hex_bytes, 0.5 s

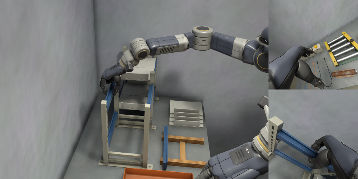R -91 682 1134, -3 100 1, -99 -3 11, 13, tips 15 33 124, 23 61 125, 6 61 125, -10 43 56, -22 42 51. L 188 503 435, 0 100 0, 100 0 3, 96, tips 15 12 123, 21 -106 124, 4 -106 125, -13 -107 122, -28 -104 102. Base. Camera 1812, 1 51 86, 100 -1 0

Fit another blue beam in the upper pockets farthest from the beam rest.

7F980983F81F80881EFFF800800800800800800800800800800800800800800800800800800800800800000800800800800800800800800800800800800800800800800800800
